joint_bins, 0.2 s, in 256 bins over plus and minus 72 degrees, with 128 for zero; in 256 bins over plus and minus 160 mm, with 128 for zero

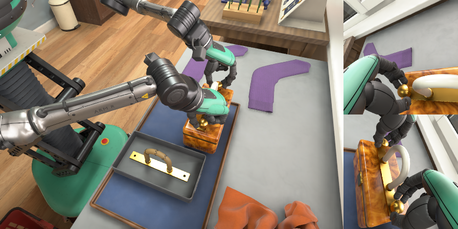R joints 75 21 -74 65 72 -52 -6, 636 -15 848, 0 0 -100, 69 72 0, 22, tips 15 28 124, 24 64 125, 6 65 125, -9 40 65, -21 39 60. L joints 58 19 -49 75 16 -82 61, 652 138 848, 1 0 -100, -92 -39 -1, 22, tips 15 -29 124, 24 -66 125, 6 -65 126, -10 -40 66, -21 -39 60. Torso joints 245. Camera 662 -340 1270, -20 60 -78, 96 29 -3

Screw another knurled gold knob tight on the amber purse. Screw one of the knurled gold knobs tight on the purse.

128 128 128 128 127 128 130 47 128 130 127 128 127 127 128 128 127 128 128 128 128 128 127 128 128 128 128 128 129 126 51 128 127 128 128 127 128 128 127 127 128 128 128 128 128 128 128
